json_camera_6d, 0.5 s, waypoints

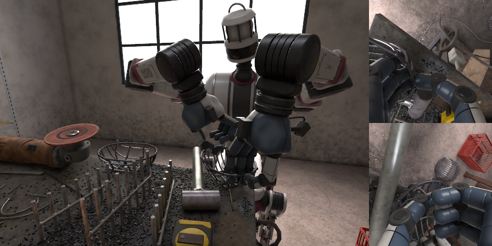R 83 65 526, 41 82 41, 82 -53 24, 0, tips 0 6 142, 23 11 109, 0 12 108, -23 11 109. L 126 119 398, -13 94 32, 28 35 -89, 3, tips 0 -11 129, 23 -37 149, 0 -32 148, -23 -34 149. Camera 266, -1 -96 -28
{"right": {"position": [0.083, 0.065, 0.526], "rotation": [-0.406, -0.235, 0.883, 0.817, -0.526, 0.236], "gripper": 0.000, "thumb": [0.000, 0.006, 0.142], "index": [0.023, 0.011, 0.109], "middle": [0.000, 0.012, 0.108], "ring": [-0.023, 0.011, 0.109]}, "left": {"position": [0.126, 0.119, 0.398], "rotation": [0.950, 0.026, 0.310, 0.283, 0.346, -0.895], "gripper": 0.003, "thumb": [0.000, -0.011, 0.129], "index": [0.023, -0.037, 0.149], "middle": [0.000, -0.032, 0.148], "ring": [-0.023, -0.034, 0.149]}}

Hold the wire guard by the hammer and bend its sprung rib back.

{"right": {"position": [0.077, 0.067, 0.546], "rotation": [-0.410, -0.254, 0.876, 0.823, -0.517, 0.235], "gripper": 0.000, "thumb": [0.000, 0.013, 0.138], "index": [0.023, 0.011, 0.109], "middle": [0.000, 0.012, 0.108], "ring": [-0.023, 0.011, 0.109]}, "left": {"position": [0.135, 0.132, 0.383], "rotation": [0.946, 0.018, 0.325, 0.306, 0.286, -0.908], "gripper": 0.000, "thumb": [0.000, -0.018, 0.122], "index": [0.023, -0.003, 0.140], "middle": [0.000, 0.001, 0.138], "ring": [-0.023, -0.001, 0.139]}}
